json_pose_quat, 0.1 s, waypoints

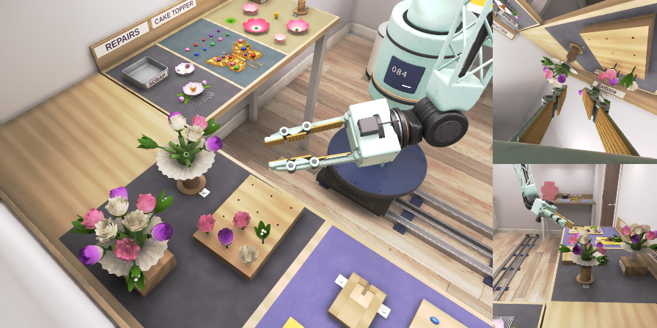R 894 -29 196, 67 -71 -21, 62 69 -37, 44. Camera 1332 249 778, -49 -41 -77, -64 77 -1
{"arm": {"position": [0.894, -0.029, 0.196], "rotation": [0.517, 0.162, 0.761, -0.357], "gripper": 0.044}}

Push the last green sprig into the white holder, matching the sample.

{"arm": {"position": [0.904, 0.006, 0.206], "rotation": [0.469, 0.213, 0.802, -0.303]}}
